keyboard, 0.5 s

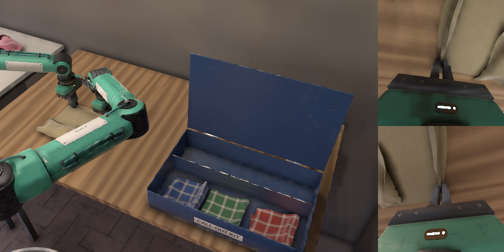R -328 1028 1119, 0 100 2, 42 -2 91, 7. L -493 1028 1208, 1 100 1, -42 1 -91, 8. Base. Camera 1041, 0 69 72, 100 -1 0

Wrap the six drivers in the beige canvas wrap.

R> r4 w1 z15 L> d1 r4 w1 z4
